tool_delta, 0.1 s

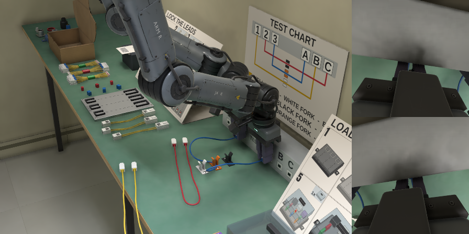R 259 790 1125, 14 99 6, 44 0 -90, 14. L 199 791 1252, 14 99 6, 44 0 -90, 14. Base. Camera 829, 0 50 86, 100 0 0

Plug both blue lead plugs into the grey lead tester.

R499500501500500500512 L499500501500500500512 B500500500
